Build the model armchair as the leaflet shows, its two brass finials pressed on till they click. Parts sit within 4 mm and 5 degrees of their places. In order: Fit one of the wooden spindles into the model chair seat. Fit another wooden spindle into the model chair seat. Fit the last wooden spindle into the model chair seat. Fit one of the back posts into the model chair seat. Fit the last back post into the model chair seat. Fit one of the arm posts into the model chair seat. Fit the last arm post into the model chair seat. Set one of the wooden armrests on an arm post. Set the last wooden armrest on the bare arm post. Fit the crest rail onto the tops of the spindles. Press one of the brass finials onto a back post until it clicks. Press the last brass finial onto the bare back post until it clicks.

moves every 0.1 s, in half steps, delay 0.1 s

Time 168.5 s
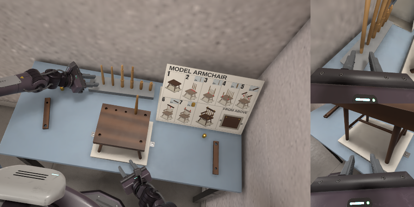C563 R496780311457558570585500552040e582701227 L458777408575557534542499409034e362695339

L532514513
L539516516502502501500
L537512516
L532508513
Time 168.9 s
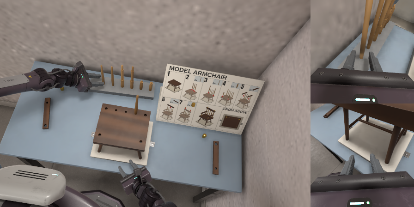C563 R496780311457558570585500552040e582701227 L464780411575557534541500409034e368697342

L526506510
L516502504
hold
hold
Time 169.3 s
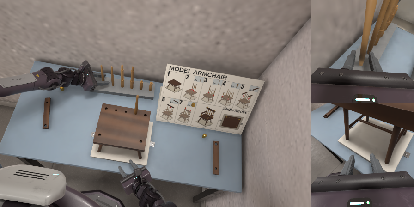C563 R496780311457558570585500552040e582701227 L470782414575557534541500409034e373699345

L498498499501500498466
hold
hold
hold
